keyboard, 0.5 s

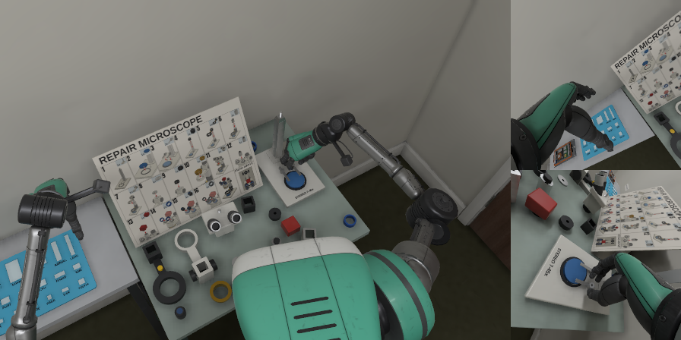R 145 1176 784, -8 98 20, -95 -1 -31, 19, tips 15 30 125, 24 64 126, 7 64 125, -9 41 65, -22 39 59. L -380 888 458, 0 100 0, 48 0 -88, 96, tips 15 12 123, 21 -106 124, 4 -106 125, -13 -107 122, -28 -104 102. Base. Camera 1229, 2 84 54, 100 -2 0

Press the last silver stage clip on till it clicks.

R> d1 f1 k3 e41 j8
